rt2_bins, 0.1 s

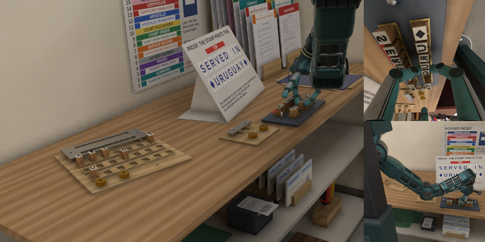R 327 -414 44, 1 32 -95, -82 55 18, 81, tips 0 -13 152, 16 9 150, -99 57 134. Base. Camera -237 947 519, 59 -74 -34, -80 -60 -8

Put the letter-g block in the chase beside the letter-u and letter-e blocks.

0 128 128 128 128 128 128 142 128 128 128 128 128 128 128 128 128 128 128 128
